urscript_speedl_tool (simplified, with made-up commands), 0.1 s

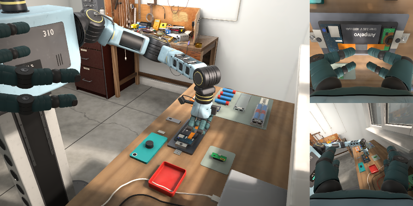R -151 102 289, 66 11 74, 69 28 -66, 112, tips 19 -66 131, 19 66 131, -19 66 131, -19 -66 131. L 167 503 677, 0 100 1, 50 0 87, 22, tips 19 20 109, 19 -19 109, -19 -20 110, -19 19 110. Base. Camera 531, 0 49 87, 100 -1 0

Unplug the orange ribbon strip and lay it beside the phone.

right: speedl(in_tool([0.000, 0.000, 0.000, 0.00, 0.00, 0.00]), a=5)
right: rq_move(0)
right: set_thumb([0.000, 0.000, 0.000])
right: set_index([0.000, 0.000, 0.000])
right: set_middle([0.000, 0.000, 0.000])
right: set_ring([0.000, 0.000, 0.000])
left: speedl(in_tool([0.003, 0.003, 0.027, 0.00, 0.00, 0.00]), a=5)
left: rq_move(203)
left: set_thumb([0.000, 0.000, 0.000])
left: set_index([0.000, 0.000, 0.000])
left: set_middle([0.000, 0.000, 0.000])
left: set_ring([0.000, 0.000, 0.000])
set_base([0.000, 0.000, 0.00])
